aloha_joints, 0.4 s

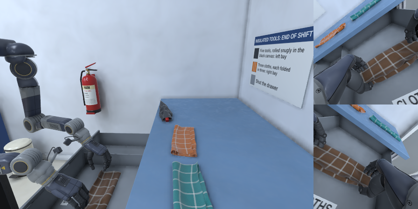R joints 1 -2 -15 92 -4 -53 17, 457 -108 750, 0 12 -99, 100 -1 0, 44, tips 15 18 125, 21 76 125, 4 77 126, -13 77 121, -28 79 110. L joints 38 -1 -55 91 -7 -53 21, 459 84 751, 0 -12 -99, -100 1 0, 44, tips 15 -17 124, 21 -76 125, 4 -76 125, -13 -77 122, -28 -79 109. Torso joints 612. Base. Camera 832 -571 1282, -11 95 -30, 99 10 -4
[0.659, -0.014, -0.959, 1.588, -0.114, -0.930, 0.368, 0.46, 0.015, -0.017, 0.124, 0.021, -0.076, 0.125, 0.004, -0.076, 0.125, -0.013, -0.077, 0.122, -0.028, -0.079, 0.109, 0.024, -0.038, -0.253, 1.611, -0.073, -0.917, 0.303, 0.46, 0.015, 0.018, 0.125, 0.021, 0.076, 0.125, 0.004, 0.077, 0.126, -0.013, 0.077, 0.121, -0.028, 0.079, 0.110, 0.612, 0.000, 0.000, 0.000]

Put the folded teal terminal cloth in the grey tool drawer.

[0.642, 0.025, -0.968, 1.622, -0.096, -0.991, 0.393, 0.48, 0.015, -0.017, 0.124, 0.021, -0.077, 0.125, 0.004, -0.077, 0.125, -0.013, -0.078, 0.122, -0.027, -0.080, 0.109, 0.023, -0.015, -0.253, 1.647, -0.065, -0.976, 0.299, 0.48, 0.015, 0.016, 0.125, 0.021, 0.077, 0.125, 0.004, 0.077, 0.126, -0.013, 0.077, 0.121, -0.028, 0.079, 0.110, 0.612, 0.000, 0.000, 0.000]
